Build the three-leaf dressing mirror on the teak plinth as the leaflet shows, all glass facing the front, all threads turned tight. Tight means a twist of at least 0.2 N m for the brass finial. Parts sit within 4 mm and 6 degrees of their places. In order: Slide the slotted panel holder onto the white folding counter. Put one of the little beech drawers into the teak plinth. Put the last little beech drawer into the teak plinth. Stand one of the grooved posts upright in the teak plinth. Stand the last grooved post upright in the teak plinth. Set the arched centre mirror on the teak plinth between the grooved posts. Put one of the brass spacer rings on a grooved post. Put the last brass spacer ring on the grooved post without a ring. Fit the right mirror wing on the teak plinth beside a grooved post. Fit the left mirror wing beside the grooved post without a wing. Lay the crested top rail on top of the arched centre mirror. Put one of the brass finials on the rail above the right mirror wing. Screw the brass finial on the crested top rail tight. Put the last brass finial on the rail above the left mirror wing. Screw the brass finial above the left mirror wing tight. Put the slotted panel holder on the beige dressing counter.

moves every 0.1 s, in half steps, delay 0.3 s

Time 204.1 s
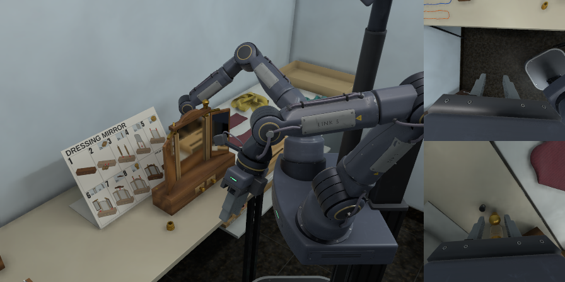C533 R472742602500600500596500527044e533634609 L508656413468594486557530576038e603587421

R502498500500500500460
R502498498500500500460
R502498498500500500460
R502498500500500500465
hold
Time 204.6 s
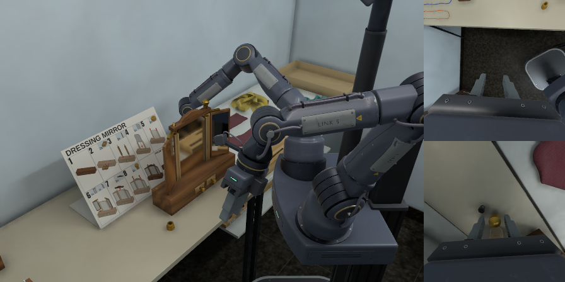C533 R472743601500600500596501527044e533635609 L508656413468594486557530576038e603587421

hold
hold
hold
hold
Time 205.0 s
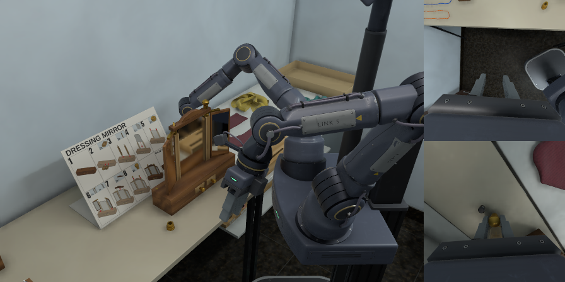C533 R472743602500600499596500527025e533635609 L508656413468594486557530576038e603587421

hold
R502472498e510488501
R500444500e518472498
R497412506e528454493
R493390511e527448487
R487376513e527446483
R483378512500498500500e520454482
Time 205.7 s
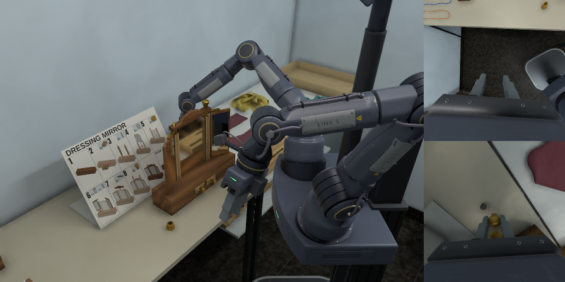C533 R472736602500600500596501527025e535632609 L508656413468594486557530576038e603587421

R478378502500494502500e516458480
R477380488502488504500e514460477
R477392472507476511500e518458476
R476400458510462519500
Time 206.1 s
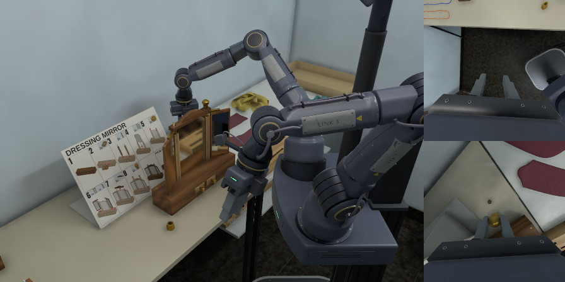C533 R469710605499600500596501528025e541621605 L508656413468594486557530576038e604587421

R477416450512456521500
R477422442516452523500
R480434436518450520500
R479436430520446518500
